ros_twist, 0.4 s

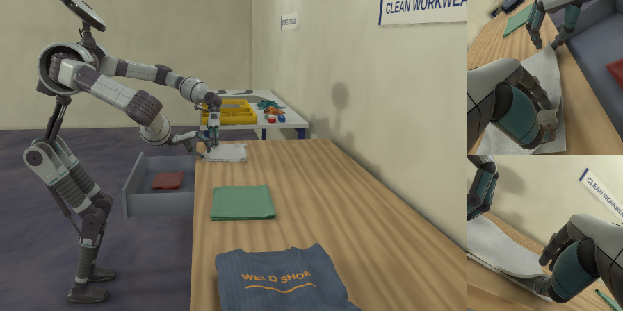R 671 -110 841, 68 -12 -72, 72 -8 69, 22, tips 21 37 153, 30 80 154, 6 79 155. L 721 97 835, 0 -3 -100, -11 99 -3, 31, tips 22 -33 153, 30 -83 154, 6 -84 154. Base. Camera 662 -2091 1417, 8 95 -29, 100 -8 0

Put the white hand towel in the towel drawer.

right_twist: {linear: {x: -0.013, y: -0.001, z: 0.002}, angular: {x: 0.00, y: 0.00, z: 0.00}}
right_gripper: {position: 0.022}
right_thumb: {thumb_x: 0.000, thumb_y: 0.000, thumb_z: 0.000}
right_index: {index_x: 0.000, index_y: 0.000, index_z: 0.000}
right_middle: {middle_x: 0.000, middle_y: 0.000, middle_z: 0.000}
left_twist: {linear: {x: 0.000, y: 0.000, z: 0.008}, angular: {x: 0.00, y: 0.00, z: 0.00}}
left_gripper: {position: 0.031}
left_thumb: {thumb_x: 0.000, thumb_y: 0.000, thumb_z: 0.000}
left_index: {index_x: 0.000, index_y: 0.000, index_z: 0.000}
left_middle: {middle_x: 0.000, middle_y: 0.000, middle_z: 0.000}
cmd_vel: {linear: {x: 0.000, y: 0.000}, angular: {z: 0.000}}
